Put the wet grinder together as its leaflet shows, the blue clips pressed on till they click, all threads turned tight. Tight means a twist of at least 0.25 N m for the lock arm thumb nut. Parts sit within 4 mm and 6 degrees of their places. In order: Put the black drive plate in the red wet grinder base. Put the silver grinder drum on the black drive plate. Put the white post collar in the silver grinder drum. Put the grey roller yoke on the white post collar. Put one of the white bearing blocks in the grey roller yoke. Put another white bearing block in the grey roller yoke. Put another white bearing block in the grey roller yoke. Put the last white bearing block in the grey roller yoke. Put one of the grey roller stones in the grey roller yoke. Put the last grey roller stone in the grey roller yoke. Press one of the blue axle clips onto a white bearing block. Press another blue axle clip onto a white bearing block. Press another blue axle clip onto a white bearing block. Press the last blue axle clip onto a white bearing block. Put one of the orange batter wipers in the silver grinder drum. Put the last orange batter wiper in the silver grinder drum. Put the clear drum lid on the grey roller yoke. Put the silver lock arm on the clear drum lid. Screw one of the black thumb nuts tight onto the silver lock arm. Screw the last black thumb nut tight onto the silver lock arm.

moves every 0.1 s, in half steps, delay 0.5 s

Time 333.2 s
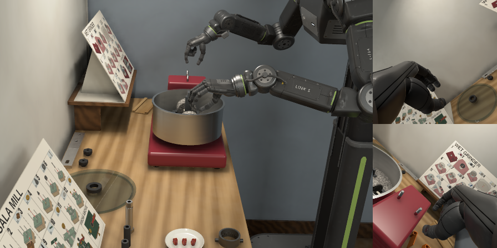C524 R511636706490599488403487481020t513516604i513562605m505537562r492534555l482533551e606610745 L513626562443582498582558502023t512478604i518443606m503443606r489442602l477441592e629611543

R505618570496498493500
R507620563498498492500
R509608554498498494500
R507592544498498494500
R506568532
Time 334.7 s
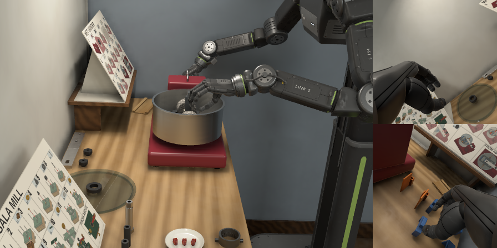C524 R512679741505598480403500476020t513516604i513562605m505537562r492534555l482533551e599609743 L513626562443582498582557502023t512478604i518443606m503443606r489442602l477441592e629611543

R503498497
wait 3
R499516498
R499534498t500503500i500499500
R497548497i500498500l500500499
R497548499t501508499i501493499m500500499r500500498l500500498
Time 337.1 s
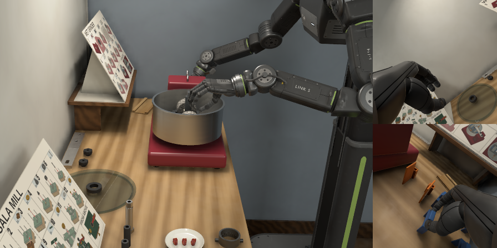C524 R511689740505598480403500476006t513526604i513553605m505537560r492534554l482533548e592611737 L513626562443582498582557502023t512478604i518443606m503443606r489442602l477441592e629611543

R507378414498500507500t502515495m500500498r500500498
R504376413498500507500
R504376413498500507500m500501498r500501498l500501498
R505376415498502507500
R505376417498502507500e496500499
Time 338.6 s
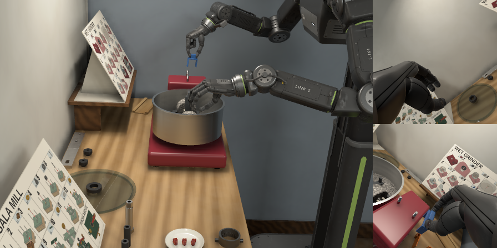C524 R512622696493598480403488478007t513526604i514553605m505538553r492535547l482535543e599607745 L513626562443582498582557502023t512478604i518443606m503443606r489442602l477441592e629611543

R502578378499514490500e446520427
R501582382500514492500e461536408
R500586385499514490500e476544396
R496586401498510492500
R489586426498508492500
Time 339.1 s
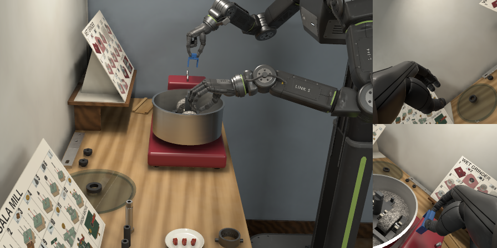C524 R511622669495598479401492485007t513526604i514553605m505538553r491536547l482535543e582605739 L513626562443582498582557502023t512478604i518443606m503443606r489442602l477441592e629611543

R486578454
R487562479501502496500
R492542494
R496522499t503515495
R499510503
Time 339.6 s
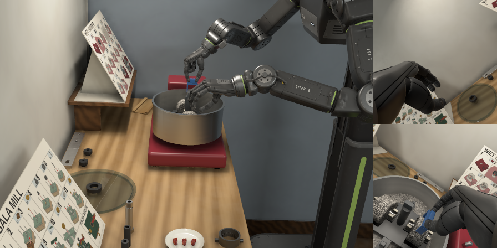C524 R510639647499598479400498494007t513526604i514553605m505538553r491536547l482535543e576612720 L513626562443582498582557502023t512478604i518443606m503443606r489442602l477441592e629611543

hold
hold
hold
hold
hold
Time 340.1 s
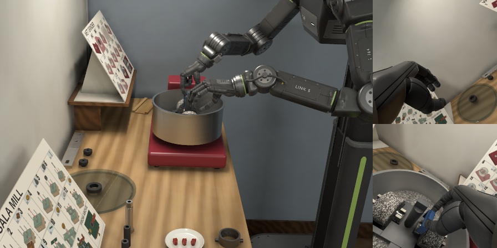C524 R508648644501598479400500495007t515526604i514553605m505538553r491536547l482535543e576614716 L513626562443582498582557502023t512478604i518443606m503443606r489442602l477441592e629611543

hold
hold
R501500504
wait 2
R503498501
hold
R503498501
R501502502501496504500
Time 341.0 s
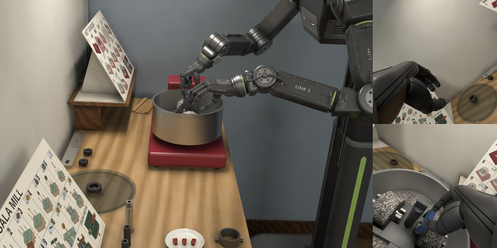C524 R508648645501598479400500495007t515526604i514553605m505538553r491536547l482535543e577614716 L513626562443582498582557502023t512478604i518443606m503443606r489442602l477441592e629611543

R501508504504494505500
R501512504504492507500
R501514504504494507500
R503514503502496508500
R505514503500498508500t500515495
R504512501500498508500
R504512501500498506500
R506512500500498506500
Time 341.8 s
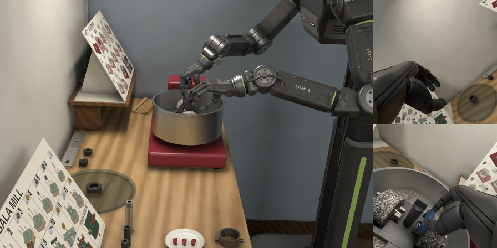C524 R508650645499598481400498492007t515526604i514553605m505538553r491536547l482535543e577614717 L513626562443582498582557502023t512478604i518443606m503443606r489442602l477441592e629611543

R507514502500500506500
R507514502500500506500
R507514502500500506500
R505514503498500507500
R507514502498500507500
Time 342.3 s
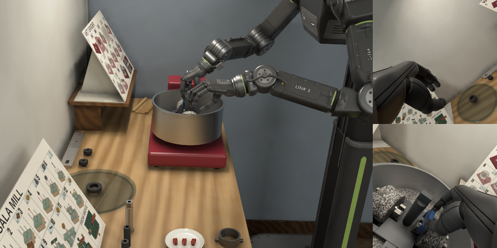C524 R508653645494598482401492490007t514526604i514553605m505538553r491536547l482535543e579615717 L513626562443582498582557502023t512478604i518443606m503443606r489442602l477441592e629611543

R503510501500500506500
R501506502
R496504501500500500500
R494504500500500494500
R494504500500500487500
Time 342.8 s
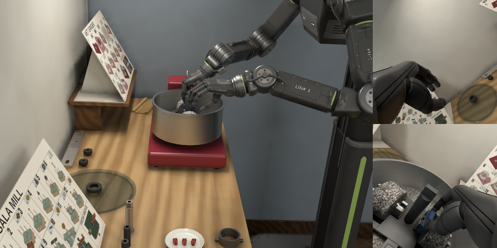C524 R509656645490598482401488490007t514526604i514553605m505538553r491536547l482535543e582616717 L513626562443582498582557502023t512478604i518443606m503443606r489442602l477441592e629611543

R494506500501500483500
R496506501502500485500
hold
R499500503501500496500
hold
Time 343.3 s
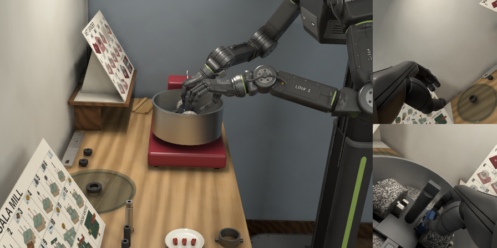C524 R508657645490598482401488490007t514526604i514553605m505538553r491536547l482535543e581616716 L513626562443582498582557502023t512478604i518443606m503443606r489442602l477441592e629611543

hold
hold
R503500501
R503506501
R503510501
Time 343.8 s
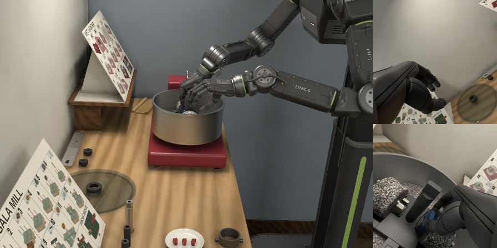C524 R508658645498598483401496489007t514526604i514553605m505538553r491536547l482535543e579615715 L513626562443582498582557502023t512478604i518443606m503443606r489442602l477441592e629611543

R503514501
R503518503e498500501
R503522503
R501526504
R499500503500500500500
hold
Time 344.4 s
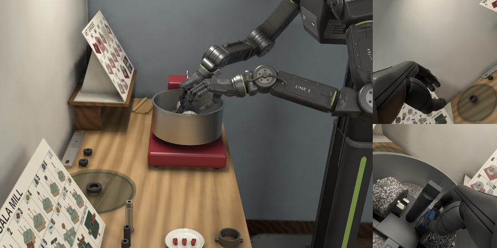C524 R508659645498598482401496489006t514526604i514553605m505538553r491536547l482535543e579615715 L513626562442582498582558502023t512478604i518443606m503443606r489442602l477441592e629611543

hold
hold
R503502501
hold
hold
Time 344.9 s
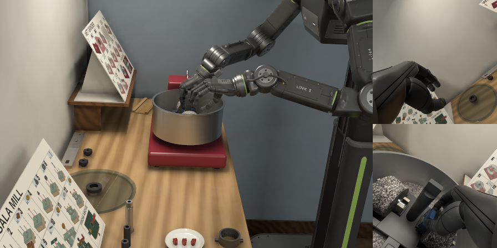C524 R507659645498598482401496489006t514526604i514553605m505538553r491536547l482535543e578615716 L513626562443582498582557502023t512478604i518443606m503443606r489442602l477441592e629611543

R503502503
R503498503
R503496503
R503494501
R503492501
R503494501500500500500
hold
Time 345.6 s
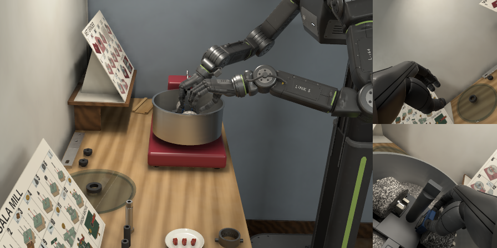C524 R507659645498598482401496489007t514526604i514553605m505538553r491536547l482535543e578615716 L513626562443582498582557502023t512478604i518443606m503443606r489442602l477441592e629611543

hold
Rt500511497i501490497
R503498501t500503499i500497499
Rt500499500i500501500
Rt500499500i500501500
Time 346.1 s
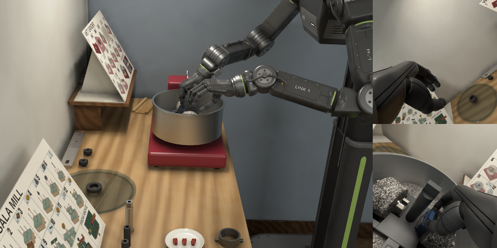C524 R508658645498598482401496489007t514526604i514554605m505538553r491536547l482535543e578615716 L513626562443582498582557502023t512478604i518443606m503443606r489442602l477441592e629611543

Rt500498500i500502500
Rt500498500i500502500
Rt500497500i500503500
Rt500497500m500499502r500500501l500500501
R501492504t500496500i500503500m500500505r500498505l500499504
R500470506t499495500i499504500m500500505r500499504l500499503
R497442516m500500505r500498504l501499505
R490416535499502498500m500500504r500500504
R484398555499504498500m500500502l501499503
R477392574499504496500m500500502r500501503l500499502
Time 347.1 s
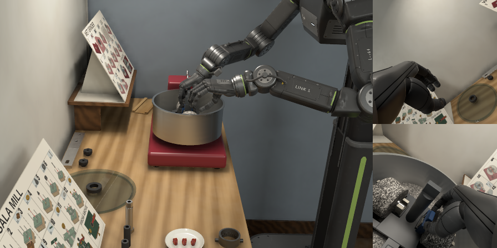C524 R508658645498598482401496489014t513521604i513558605m505537554r491536547l481535543e578615716 L513626562443582498582557502023t512478604i518443606m503443606r489442602l477441592e629611543

R469398587497504497500r500500502l500500501
R456416602497506497500l500500501
R445438612497506497500m500500501e486450563
R439468620499506496500
R436492625499506496500
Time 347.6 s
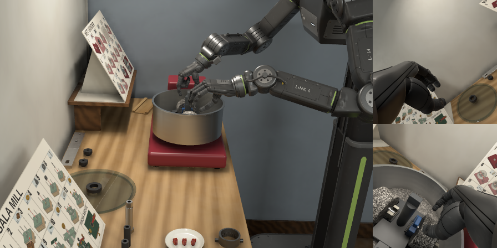C524 R506644651498598482400497491020t513517604i513562605m505537560r491534554l482533549e575610722 L513626562443582498582558502023t512478604i518443606m503443606r489442602l477441592e629611543

R446516628499506496500
R461534630497506499500
R485554626
R506570620
R525582612
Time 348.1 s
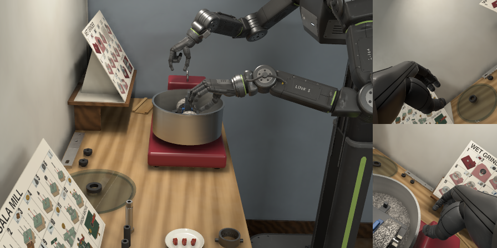C524 R495631672500598480400499495020t513517604i513562605m505537562r491534555l482533550e573601734 L513626562443582498582558502023t512478604i518443606m503443606r489442602l477441592e629611543

R535588606
R542592602
R544594599
R546594599
R544592599
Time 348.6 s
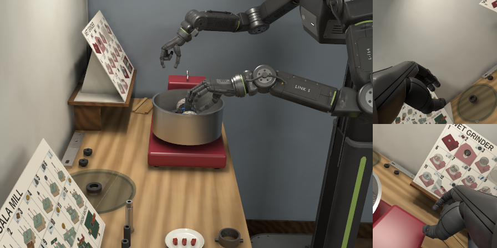C524 R490640698501598479400500497020t513517604i513562605m505537562r491534555l482533550e581599744 L513626562443582498582557502023t512478604i518443606m503443606r489442602l477441592e629611543

R543592598
R542588594
R538578582
R532562570
R524546551
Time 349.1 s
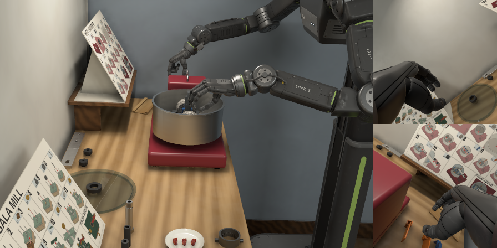C524 R499662721501598479400500497020t513517604i513562605m505537562r491534555l482533550e591598751 L513626562443582498582557502023t512478604i518443606m503443606r489442602l477441592e629611543

R517530534
R510516518
hold
hold
hold
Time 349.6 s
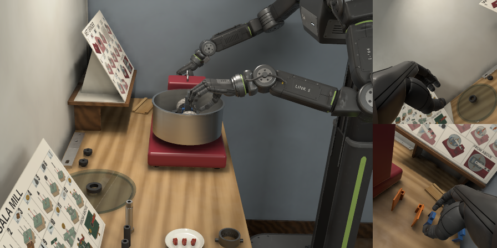C524 R506677737500598479400500497020t513517604i513562605m505537562r491534555l482533550e594599751 L513626562443582498582557502023t512478604i518443606m503443606r489442602l477441592e629611543

hold
hold
hold
R501498497
hold
hold
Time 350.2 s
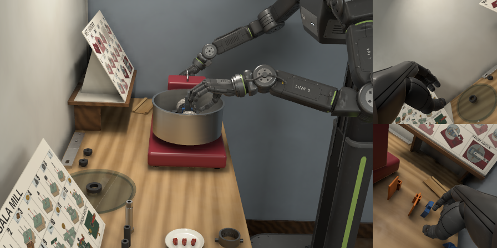C524 R507679739500598479400500498020t513517604i513562605m505537562r491534555l482533550e594600751 L513626562443582498582557502023t512478604i518443606m503443606r489442602l477441592e629611543

R501498497
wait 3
B505501500
B517502501
B529503502
B534503502
B529502502
B517501501
hold
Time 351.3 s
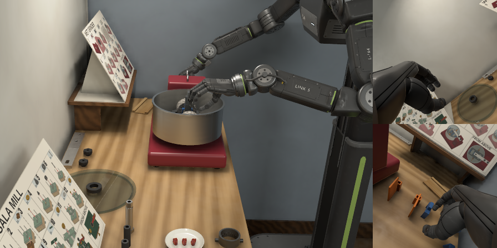C524 R505679739500598479400499498020t513517604i513562605m505537562r491534555l482533550e591600750 L512625562442581498581558502023t512478604i518443606m503443606r489442602l477441592e626611542

hold
hold
hold
hold
hold
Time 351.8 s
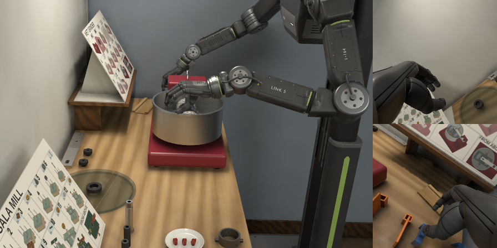C524 R490680736501598479400501497020t513517604i513562605m505537562r491534555l482533550e579599749 L497627560443582498582557503023t512478604i518443606m503443606r489442602l477441592e616611541

hold
hold
hold
hold
hold
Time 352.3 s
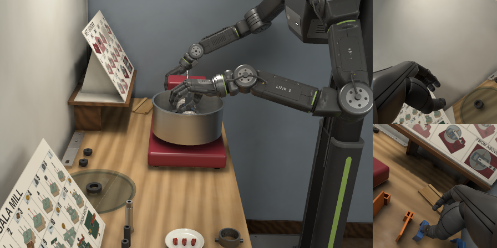C524 R491679736501598479400500497020t513517604i513562605m505537562r491534555l482533550e579600749 L499626560443582498582557503023t512478604i518443606m503443606r489442602l477441592e615611541

R503512501
R508522506500502500500
R511526507
R511522507
R508514504
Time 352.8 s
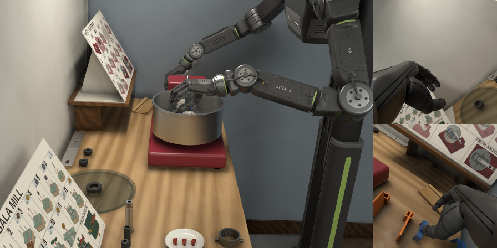C524 R492679736501598479400500497020t513517604i513562605m505537562r491534555l482533550e579600749 L499626560443582498582557503023t512478604i518443606m503443606r489442602l477441592e616611541

hold
hold
hold
hold
R502514499t500502500i500497500
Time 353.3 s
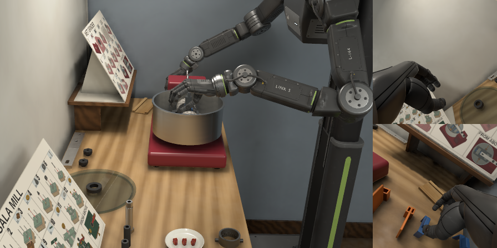C524 R493684738500598479400500498020t513517604i513562605m505537562r491534555l482533550e579602747 L499626560443582498582558503023t512478604i518443606m503443606r489442602l477441592e616611541

R502526499500502500500t500503500i500496500
R500532500t501508499i501491499m500500499r500500498l500500498
R500526500t500503500i500496500m500500501r501500500l501500500
R503516501t500503500i500495500r500500501
R502508499t500502501i500497501m500500501r500500501l500500501
Ri500495500
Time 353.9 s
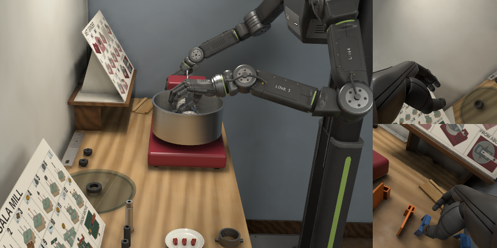C524 R493685738501598479400500498019t513517604i513561605m505537562r491534555l482533550e578603745 L499626560443582498582558503023t512478604i518443606m503443606r489442602l477441592e616611541

R502500499t499504500i500494500
Rt500503499i500496499
Rt500508498i501491497m500500498r500500499l501500499
Rt501514496i502486495m500500497r500500497l501500498
Rt502516495i503485494
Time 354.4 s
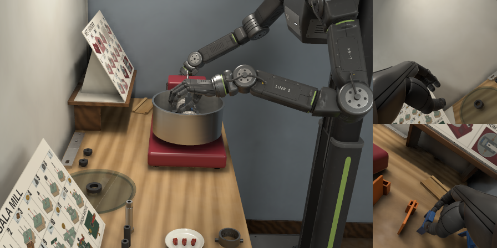C524 R493690738500598479400500499009t513523605i513554606m505537563r492534556l482533550e577605743 L499626560443582498582557503023t512478604i518443606m503443606r489442602l477441592e616611541

Rt502517495m500500497l501500498
R502494499m500500497r500500498l501500498
R501474497501500502500t501516495i502485495r500500498
R498448492502500506500m500500497r500500498l500500498
R492418480500500515500
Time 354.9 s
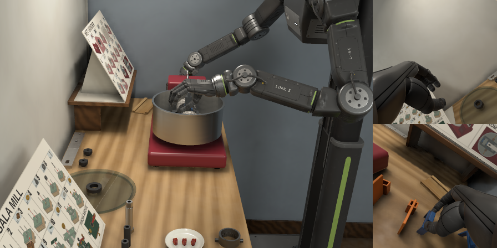C524 R493690738500598479400500499007t513524604i513551605m505537560r492534553l482533548e577605742 L499626560443582498582557503023t512478604i518443606m503443606r489442602l477441592e616611541

R484396463498500526500m500500498r500500498l500500498
R480380450496498535500t502515495m500500498r500500498
R476372443497498539500
R475370441498498540500
R473370441496500541500m500501498r500501499l500501499
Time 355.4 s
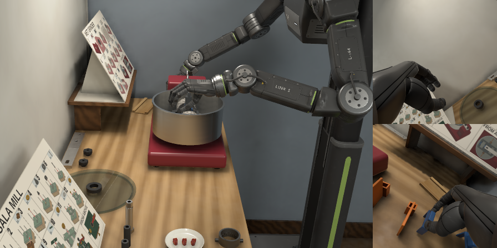C524 R493685737499598480400498499007t513524604i514552606m505537556r492534551l483533546e580602747 L499626560443582498582557503023t512478604i518443606m503443606r489442602l477441592e616611541

R472370444496500541500
R472370444497500543500
R474372443499500542500
R478376438499500542500t502515496r499501499l500501499
R489384426498500540500
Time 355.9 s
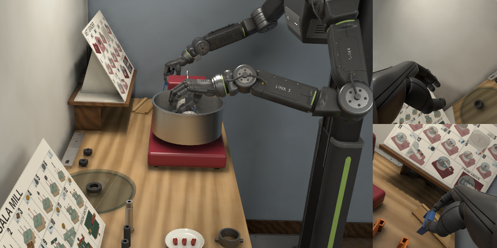C524 R487661727476595479403475498007t513525604i514552606m505537554r492534549l482533544e590600752 L499626560443582498582558503023t512478604i518443606m503443606r489442602l477441592e616611541

R500396412497500537500
R516414397499500523500
R531434384500500508500
R543454376501500497500
R552470371500498492500
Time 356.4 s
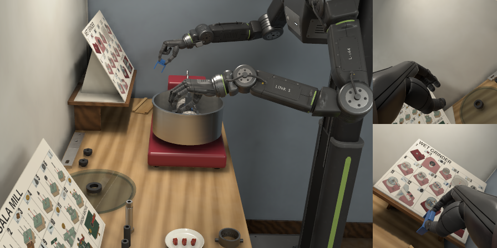C524 R480632714448582478416446498007t513525604i514552606m505538553r491535548l482534543e594609745 L499626560443582498582557503023t512478604i518443606m503443606r489442602l477441592e616611541

R556480371501498489500
R558484371501498489500
R560486372501498489500
R560486370501498489500e502524413
R560486370501498489500e487514439
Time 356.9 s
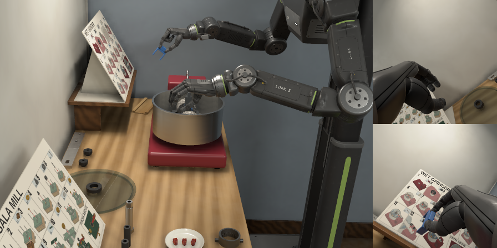C524 R485620693441578478420440498007t513525604i514552606m505538553r491535547l482535543e596620727 L499626560443582498582557503023t512478604i518443606m503443606r489442602l477441592e616611541

R559486373501498489500e469506461
R559486373501498489500e456500472
R561488374501498489500e455500457
R560492372500498487500e468502432
R559498373500496487500
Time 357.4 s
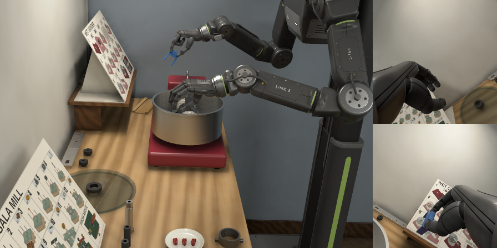C524 R496617666448582478416446497007t513525604i514552606m505538553r491535547l482535543e597627709 L499626560443582498582557503023t512478604i518443606m503443606r489442602l477441592e616611541

R550514378499496484500
R539536385500496479500t503515495r500501499e489498418
R521562407501498470500e464492446
R503582430503498461500e445488471
R488600454501500456500e438484488
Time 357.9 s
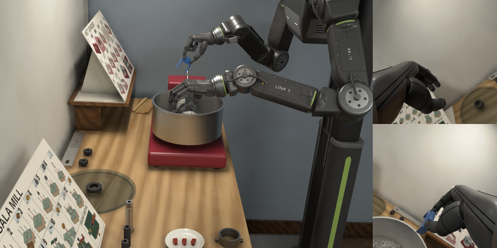C524 R508615639455587478412453496007t513525604i514552606m505538553r491535547l482535543e591627697 L499626560443582498582557503023t512478604i518443606m503443606r489442602l477441592e616611541

R478612471500500454500e438482496
R476608482501500456500e451484497
R476594489501500462500e453486498
R481572493500500473500e460486500
R487550498500500481500e466490504
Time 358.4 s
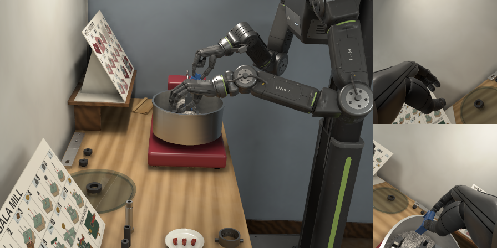C524 R514628617475595479404473494007t515525604i514552606m505538553r491536547l482535543e584626686 L499626560443582498582557503023t512478604i518443606m503443606r489442602l477441592e615611541

R494528502e478492505
R497512503
Rt500515495
hold
hold
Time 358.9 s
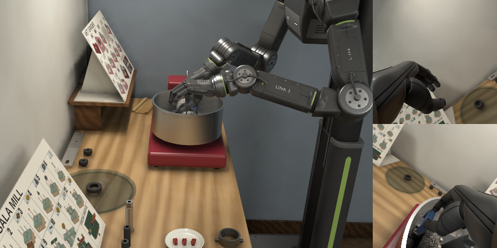C524 R510646613498598480400497494007t515525604i513552606m505538553r491536547l482535543e575623686 L499626560443582498582557503023t512478604i518443606m503443606r489442602l477441592e616611541

hold
hold
R502500506
hold
hold
